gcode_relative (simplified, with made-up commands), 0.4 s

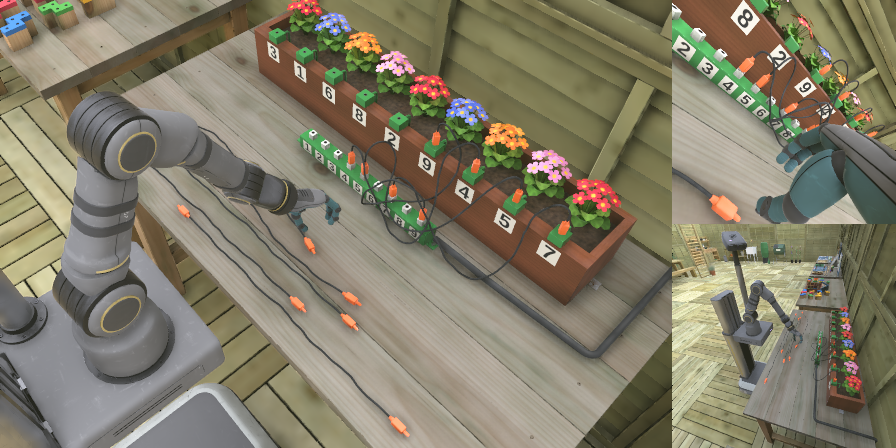R 471 3 81, 9 -11 -99, 94 -31 12, 39, tips 12 13 104, 18 65 105, 3 66 105. Base. Camera 12 -572 1035, 40 45 -79, 75 -66 0

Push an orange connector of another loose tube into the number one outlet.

G91 G1 X-5.1 Y4.5 Z-14.7 A-3.9 B5.8 C2.2 S39.7
